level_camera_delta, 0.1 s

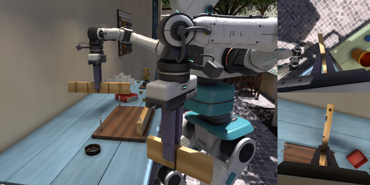R -211 249 1044, -1 100 0, 12 0 99, 22. L 69 252 414, 0 100 0, -63 0 -78, 15. Base. Camera 403, 0 26 96, 100 1 0

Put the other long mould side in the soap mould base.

R521500472500459499478 L500500500500500500485 B500500500
